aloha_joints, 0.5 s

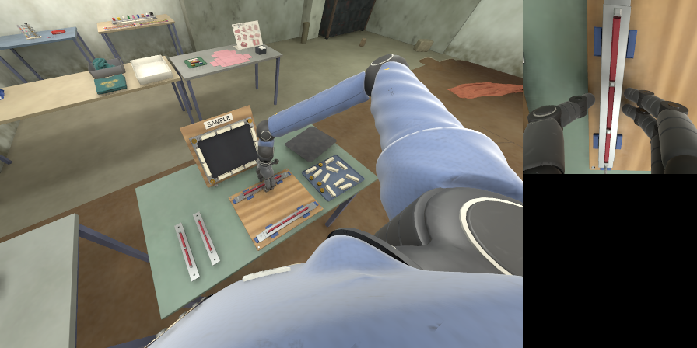R joints 87 44 -121 108 -58 -11 -37, 637 -271 39, -2 2 -100, -99 -14 2, 48, tips 0 -37 177, 15 33 178, -15 33 178. Torso joints 914. Base. Camera 126 -37 872, 56 -23 -80, -39 -92 0
[1.512, 0.776, -2.119, 1.893, -1.010, -0.193, -0.648, 0.31, 0.000, -0.037, 0.177, 0.015, 0.033, 0.178, -0.015, 0.033, 0.178, 0.914, 0.000, 0.000, 0.000]

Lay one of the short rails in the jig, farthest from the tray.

[1.544, 0.725, -2.069, 1.996, -1.094, -0.202, -0.262, 0.31, 0.000, -0.036, 0.177, 0.015, 0.033, 0.178, -0.015, 0.033, 0.178, 0.914, 0.000, 0.000, 0.001]
